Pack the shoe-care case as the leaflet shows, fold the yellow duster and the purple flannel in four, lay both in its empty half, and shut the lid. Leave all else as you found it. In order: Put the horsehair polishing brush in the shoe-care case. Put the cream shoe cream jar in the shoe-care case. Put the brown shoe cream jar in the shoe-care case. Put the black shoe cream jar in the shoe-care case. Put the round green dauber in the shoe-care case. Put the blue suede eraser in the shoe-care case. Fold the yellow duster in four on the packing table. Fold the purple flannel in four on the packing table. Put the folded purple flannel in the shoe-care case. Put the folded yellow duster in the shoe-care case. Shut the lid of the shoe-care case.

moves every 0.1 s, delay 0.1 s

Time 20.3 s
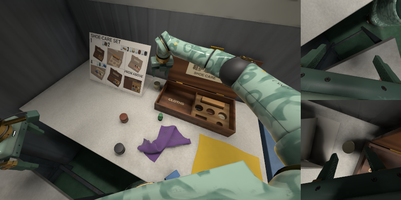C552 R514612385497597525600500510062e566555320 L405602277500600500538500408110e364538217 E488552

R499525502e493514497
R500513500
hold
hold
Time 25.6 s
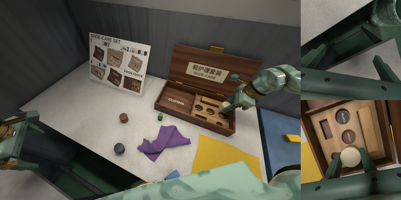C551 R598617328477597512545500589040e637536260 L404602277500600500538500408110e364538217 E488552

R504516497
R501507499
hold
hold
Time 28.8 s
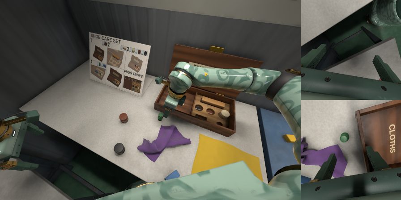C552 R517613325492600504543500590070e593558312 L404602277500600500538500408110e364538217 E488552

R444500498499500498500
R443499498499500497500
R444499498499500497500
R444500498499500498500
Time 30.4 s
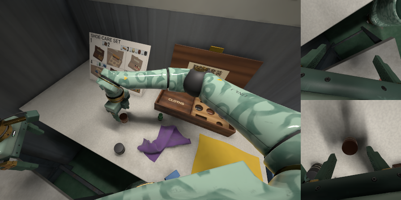C552 R467621323500600500542500591070e539560315 L404602277500600500538500408110e364538217 E488552

R500520497
R500521498e499516493
R500519499
R500516499
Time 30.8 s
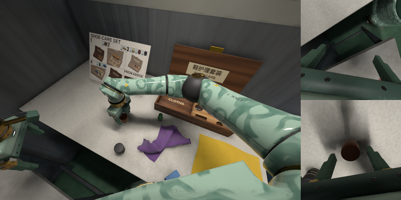C552 R467630323500600500542500591070e538566313 L404602277500600500538500408110e364538217 E488552

R500509500
hold
hold
R501499500500501500460
R501500500500501500460
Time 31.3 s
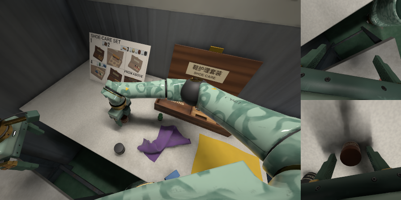C552 R467632323500600500542500591070e538567312 L404602277500600500538500408110e364538217 E488552

R500500500500500500460
R500500499500499500460
R500498499
R500489500
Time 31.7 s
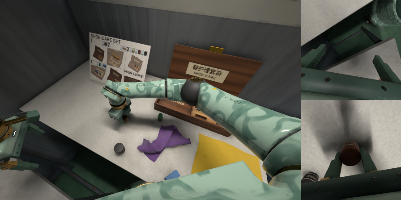C552 R467632323500600500542500591041e538567312 L404602277500600500538500408110e364538217 E488552

R500477500
R501462500
R504454500
R518458501
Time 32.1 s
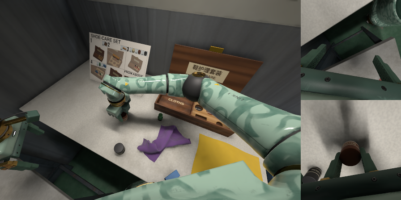C552 R468621323500600500542500591041e540559316 L404602277500600500538500408110e364538217 E488552

R535470503
R548484504
R554494504e553500505
R557499504
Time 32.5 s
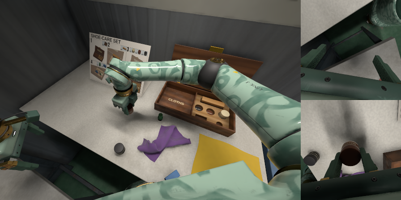C552 R482610324500600501542500591041e558555320 L404602277501600500538500408110e364538217 E488552

R557500505
R557500505
R557500504
R557500504
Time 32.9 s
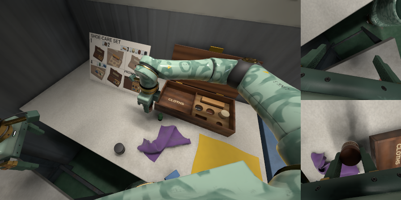C552 R506610326500600500542500591041e581554317 L404602277501600500538500408110e364538217 E488552

R557501504
R557501505
R557500505
R556500505
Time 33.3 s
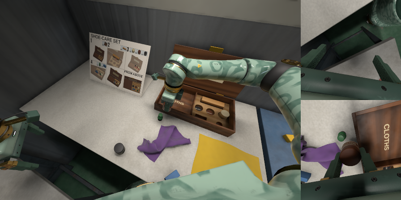C552 R529610328500600500542500591041e602551309 L404602277501600500538500408110e364538217 E488552

R556500504
R556500504
R556500505
R555499505
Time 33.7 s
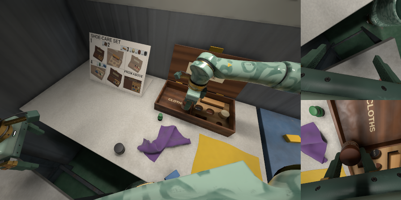C552 R553610330500600500542500591041e618547296 L404602277500600500538500408110e364538217 E488552

R555499505500500500500
R555500505
R554503505
R542516503
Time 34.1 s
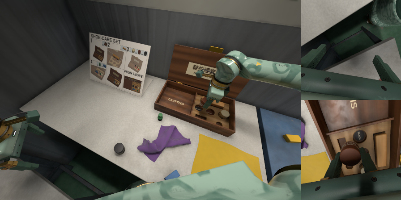C551 R576610333500600500542500591041e629543282 L404602277500600500538500408110e364538217 E488552

R528529502
R514531501
R505524500
R500513499
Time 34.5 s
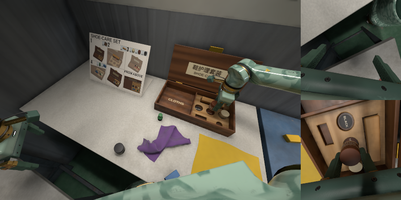C552 R587621333500600499542500591041e630545280 L404602277500600500538500408110e364538217 E488552

hold
hold
R500499500
hold
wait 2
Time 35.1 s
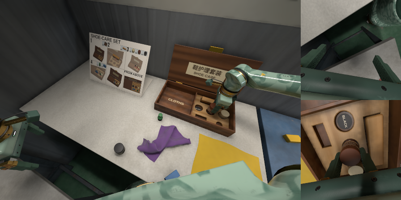C552 R587623333500600500542500591041e629545280 L404602277500600500538500408110e364538217 E488552

R499499500
hold
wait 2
R500504500
R500508500
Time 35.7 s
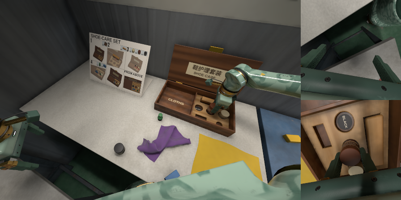C551 R586624334500600500542500591041e629546280 L404602277500600500538500408110e364538217 E488552

R500511499
R500511499
R500510500
R499510500500500501510
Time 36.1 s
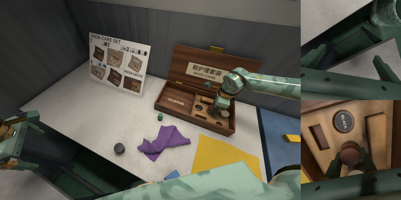C551 R587628333500600500542500591041e628547281 L404602277500600500538500408110e364538217 E488552

R499506500500500501507
hold
hold
hold
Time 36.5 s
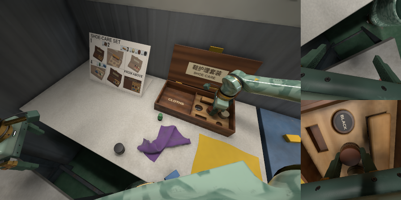C551 R587630333500600499542500591041e628548281 L404602277500600500538500408110e364538217 E488552

hold
R500498500
R500489500
R500477500
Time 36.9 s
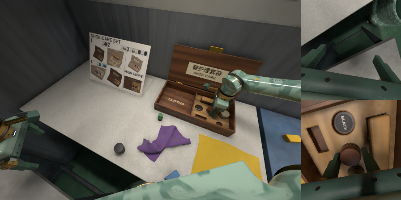C552 R586628333500600500542500591048e629547281 L404602277500600500538500408110e364538217 E488552

R497464498
R491459496
R475471489
R459487483500500500523
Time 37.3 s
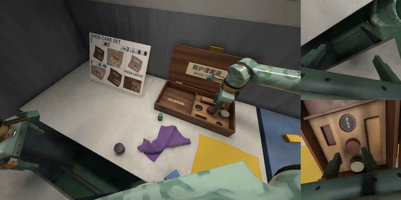C551 R582614332499600500542500591048e630544280 L404602277500600500538500408110e364538217 E488552

R450497479
R449499478
R449500478
R450500479
